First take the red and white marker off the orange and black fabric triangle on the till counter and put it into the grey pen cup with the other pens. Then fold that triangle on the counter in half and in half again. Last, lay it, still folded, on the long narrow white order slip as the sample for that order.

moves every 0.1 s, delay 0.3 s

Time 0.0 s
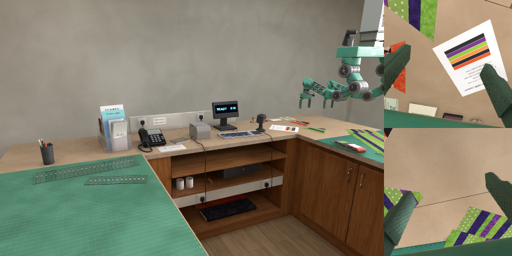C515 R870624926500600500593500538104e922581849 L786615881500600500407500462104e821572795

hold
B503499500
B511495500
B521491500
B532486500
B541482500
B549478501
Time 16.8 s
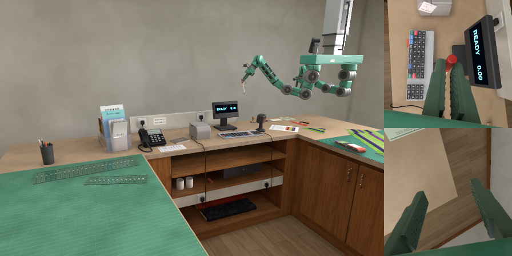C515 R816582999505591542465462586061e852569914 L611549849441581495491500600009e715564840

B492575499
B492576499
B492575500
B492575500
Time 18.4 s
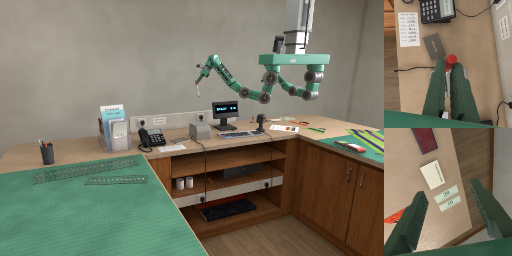C515 R709582957505591542466462586061e744569857 L503549794441581496492500600009e607563784

B495541500
B496537499
B497533499
B498528500
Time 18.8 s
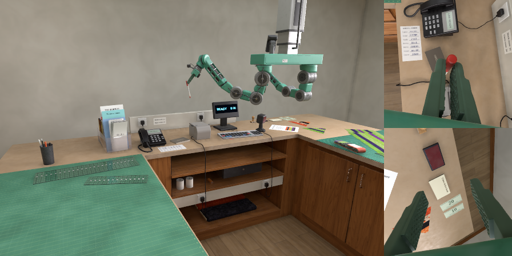C515 R692582948506591542466462586061e727569848 L485549786441581496493500600009e589563775

B498522500
B498517500
B498511500
B499506500
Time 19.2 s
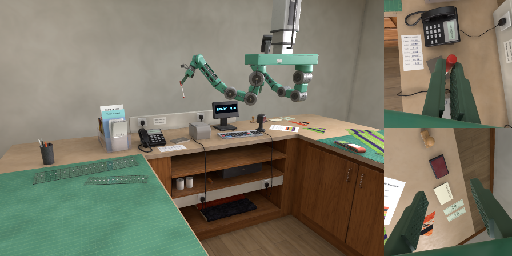C515 R681582943506591542466462586061e716569842 L474549780441581496493500600009e578563769

B500503500
B500505500
B499509500
B498514500
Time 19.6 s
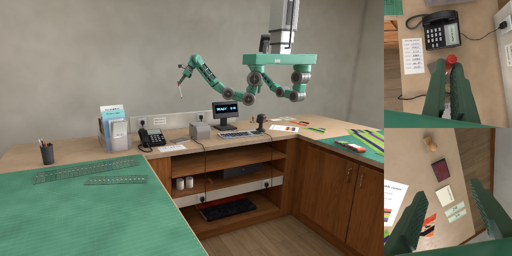C515 R678582941506591542466462586061e713569841 L472549779442581496493500600009e575563768

B498520500
B498525500
B497531499
B496535499
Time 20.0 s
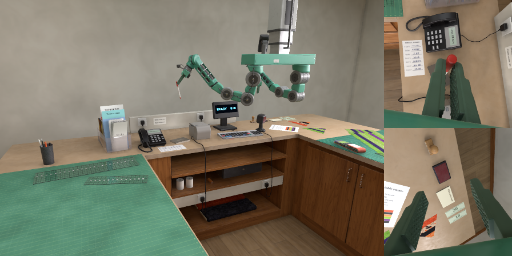C515 R673582939506591542466462586061e708569838 L467549776441581496493500600009e570564765

B496539500
B496543500
B495547499
B494551499
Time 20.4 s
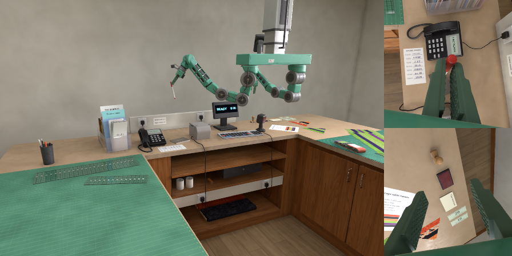C515 R660582932506591542467462586061e695569832 L454549770441581496493500600009e557564759

B494556500
B494559500
B494562499
B493565499
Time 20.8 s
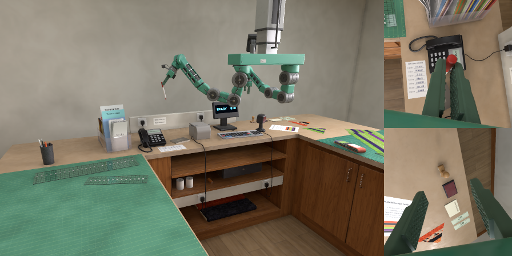C515 R641582922506591542467462586061e676569821 L434549760441581496493500600009e538564749

B493568499
B493569500
B493571500
B492573499
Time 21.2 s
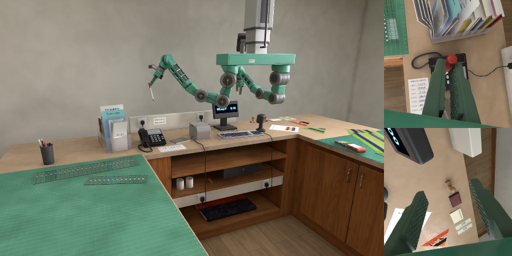C515 R617582909506591542467462587061e651569809 L410549748441581496493500600009e513564736

B492575499
B492576499
B492576499
B492576499
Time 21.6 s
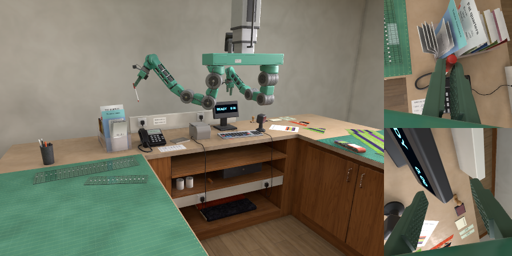C515 R589582895506591542467462587061e623569795 L382549734441581496493500600009e485564722

B492576500
B492574500
B492574499
B493572499
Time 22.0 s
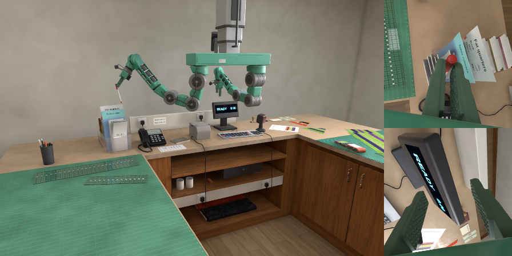C515 R560582880506591542467462587061e594569780 L353549720441581496494500600009e456564708

B493571499
B493569500
B493566500
B493563499
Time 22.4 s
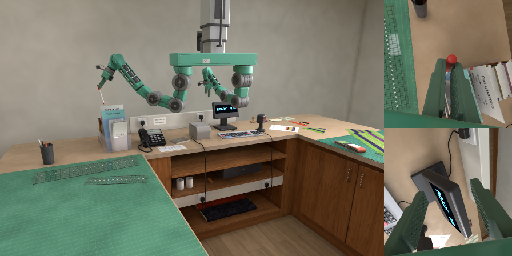C515 R533582867506591542467462587061e567569766 L325549706441581497494500600009e428564694

B494561499
B494558499
B494553500
B495550500
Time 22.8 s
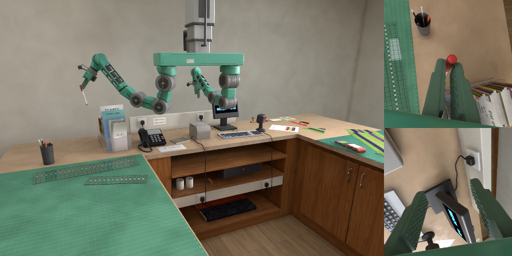C515 R508582854506591542468462587061e542569753 L300549694441581497494500600009e403564682

B496546500
B496542499
B496537499
B496532500
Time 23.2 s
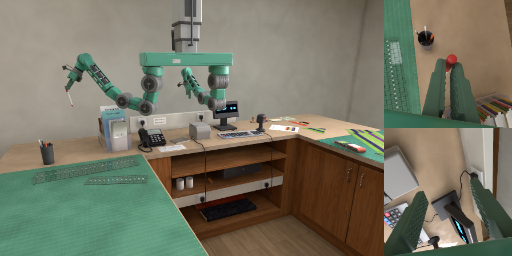C515 R489582844506591542468462587061e522569743 L280549685441581497494500600009e384564672

B497528500
B498523500
B498518500
B498513500
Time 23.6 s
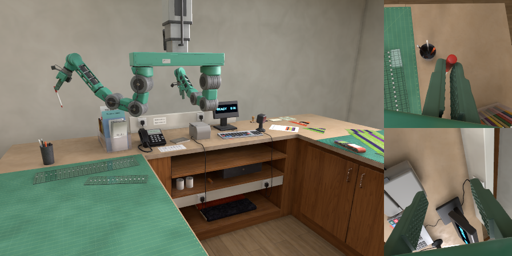C515 R476582838506591542468462587061e509569737 L267549678441581497494500600009e371563666

B499508500
hold
hold
hold
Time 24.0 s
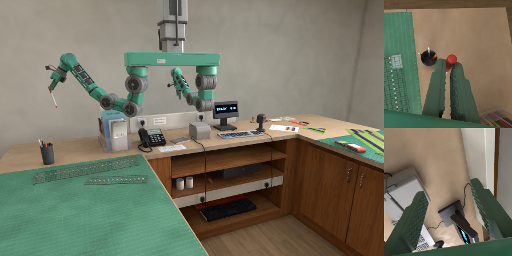C515 R471582835506591542468462587061e504569734 L262549675441581497494500600009e365563663

hold
hold
L486512490
L471525480500501500500
L463533475
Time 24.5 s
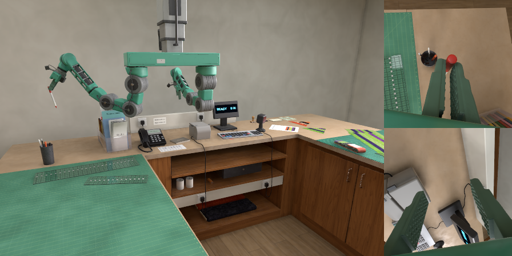C515 R471582835506591542468462587061e504569734 L262549676441581497494500600009e365564663

L464532476500501501500
L469537479500501501500
L475543483500501501500
L485549490
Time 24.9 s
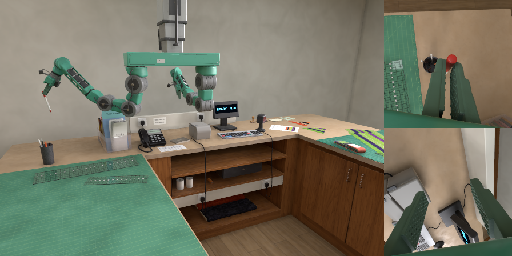C515 R471582835506591542468462587061e504569734 L251559668442581497495500600009e360566659

L493552496
L499554499
L500550499
L500532500
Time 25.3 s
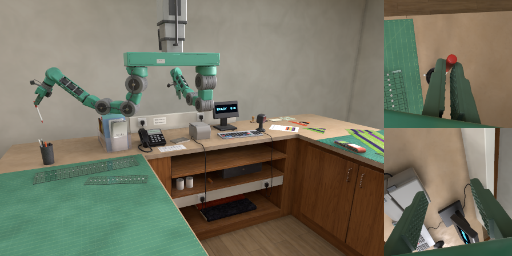C515 R471582835506591542468462587061e504569734 L242577662441581498496500600009e361575657

L500512500
hold
hold
hold
